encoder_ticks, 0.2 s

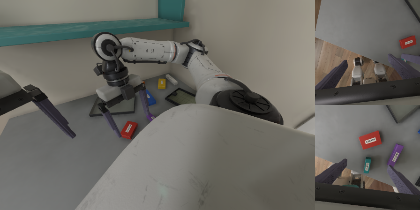R joints 90 66 -75 124 -71 105 76, 315 -264 124, -17 4 -98, -24 -97 0, 128. L joints 110 7 -79 90 -70 102 -92, 371 -34 224, 0 0 -100, 0 -100 0, 128. Torso joints 332. Base. Head -62 43. Camera 109 -73 457, 35 -65 -68, -88 -47 0
3075,2798,1190,3465,1237,3242,2910,128,3295,2122,1144,3076,1252,3208,998,128,332,0,0,2048,1345,2535

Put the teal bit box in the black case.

3055,2812,1183,3489,1219,3222,2913,88,3296,2122,1144,3075,1252,3209,998,128,332,0,0,2048,1345,2535
